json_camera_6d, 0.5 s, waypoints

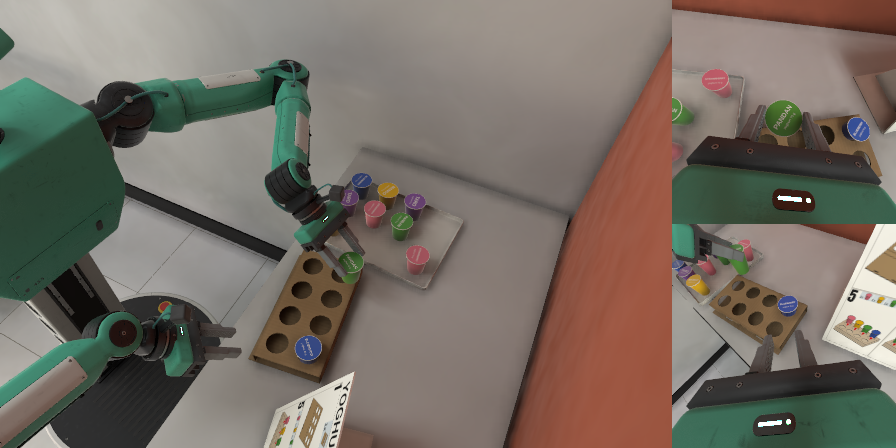R -189 213 903, 72 20 66, 35 71 -60, 32. L 29 76 1042, 59 77 24, -59 62 -52, 53. Base. Camera 982, -1 -64 -77
{"right": {"position": [-0.189, 0.213, 0.903], "rotation": [0.593, -0.670, -0.446, 0.353, 0.714, -0.605], "gripper": 0.032}, "left": {"position": [0.029, 0.076, 1.042], "rotation": [0.545, -0.166, -0.822, -0.591, 0.619, -0.517], "gripper": 0.053}, "base": [0.000, 0.000, 0.000]}

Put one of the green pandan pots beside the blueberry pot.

{"right": {"position": [-0.189, 0.213, 0.903], "rotation": [0.593, -0.670, -0.446, 0.353, 0.714, -0.605], "gripper": 0.032}, "left": {"position": [-0.033, 0.154, 0.995], "rotation": [0.291, -0.004, -0.957, -0.902, 0.332, -0.276], "gripper": 0.049}, "base": [0.000, 0.000, -0.001]}
